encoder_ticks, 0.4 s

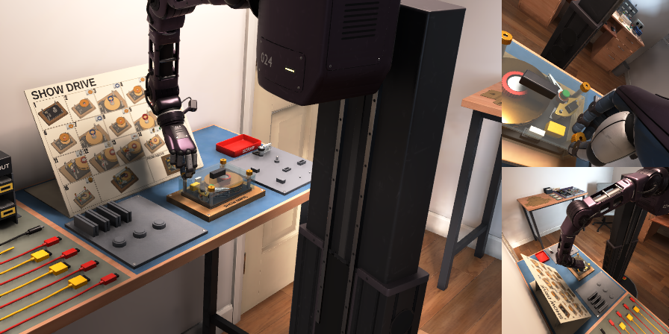R joints 1 81 -98 65 9 53 -8, 27 -468 75, 0 -1 -100, 2 100 -1, 9, tips 13 28 105, 20 48 105, 5 50 104, -9 36 47, -18 35 43. Torso joints 915. Base. Camera 719 800 754, -52 -75 -41, -83 55 6
2058,2964,929,2785,2154,2650,1959,9,13,28,105,20,48,105,5,50,104,-9,36,47,-18,35,43,915,0,0,2048

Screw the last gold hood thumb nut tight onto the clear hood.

1893,2943,928,2852,2792,2728,1992,0,15,40,102,20,44,104,5,46,102,-9,36,47,-18,35,43,915,0,0,2048
